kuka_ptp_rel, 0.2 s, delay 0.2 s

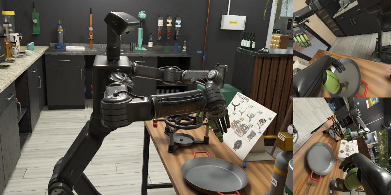R joints 69 97 -61 100 132 -67 -89, 404 -428 312, 42 2 -91, 15 98 9, 27, tips 15 26 125, 21 68 126, 4 68 125, -13 69 122, -27 70 109. L joints 80 7 -73 68 109 -85 -65, 455 -79 238, 0 0 -100, 57 82 0, 34, tips 15 -22 125, 23 -71 125, 6 -71 125, -10 -40 66, -21 -39 59. Torso joints 457. Base. Camera -3 -1364 734, 13 95 -28, 99 -13 5

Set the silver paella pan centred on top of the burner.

SET_base({forward 4.6, left -9.8, turn_left 0.90})
